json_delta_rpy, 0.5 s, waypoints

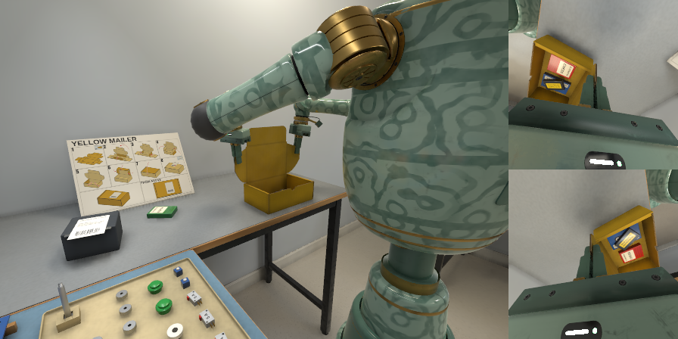R 572 -77 183, 3 13 -99, -99 15 -1, 2. L 528 235 183, 7 -13 -99, 91 42 1, 2. Base. Camera -272 592 374, 85 -46 -25, -47 -88 -1

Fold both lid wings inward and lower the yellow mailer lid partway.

{"right": {"position": {"x": -23.2, "y": 6.4, "z": -2.5}, "rotation": {"roll": 1.9, "pitch": -2.5, "yaw": -21.7}, "grip": 0.03}, "left": {"position": {"x": -20.9, "y": -12.3, "z": -3.0}, "rotation": {"roll": -1.0, "pitch": -2.9, "yaw": 21.6}, "grip": 0.04}, "base": {"forward": -0.1, "left": 0.0, "turn_left": 0.0}}
